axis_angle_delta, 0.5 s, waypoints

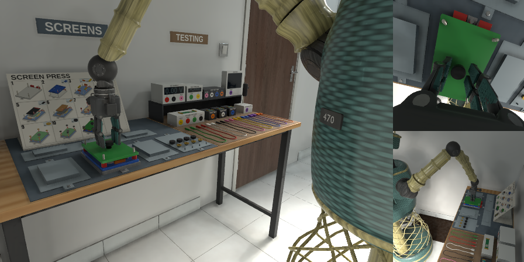R 693 -413 69, 0 0 -100, -82 -58 0, 40. Base. Camera 487 412 349, -10 -95 -29, -99 10 3

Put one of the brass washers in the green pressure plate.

position: -6.8 -3.2 1.9; rotation: 0.00 0.00 1.00 25.8
base: 0.0 0.0 0.0
